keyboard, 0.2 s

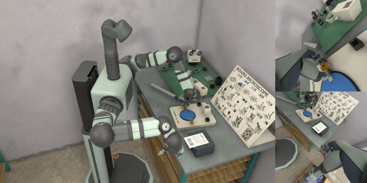R 101 955 716, -46 88 15, 83 35 44, 81, tips 13 -10 103, 18 89 104, 3 90 105, -11 90 102. L 264 1167 1241, 0 100 -1, 41 -1 -91, 31, tips 13 -17 105, 20 -61 105, 5 -61 105, -9 -33 55. Base. Camera 1209, -2 64 77, 100 4 0

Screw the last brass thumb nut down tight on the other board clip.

L> x1 thumb 0 -1 0 index 0 1 0 middle 0 1 0
